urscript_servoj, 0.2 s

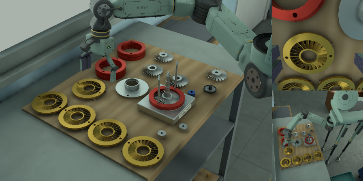R joints 36 101 -86 89 -73 87 -34, 770 127 69, -1 16 -99, -100 3 1, 120. Torso joints 618. Base. Camera 23 911 780, 48 -65 -59, -81 -59 -1
servoj([0.6320, 1.7655, -1.5003, 1.5551, -1.2801, 1.5202, -0.5970])
rq_move(0)
set_torso([0.618])
set_base([0.000, 0.000, 0.0000])

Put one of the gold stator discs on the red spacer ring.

servoj([0.6105, 1.7305, -1.5325, 1.5099, -1.3145, 1.4744, -0.5796])
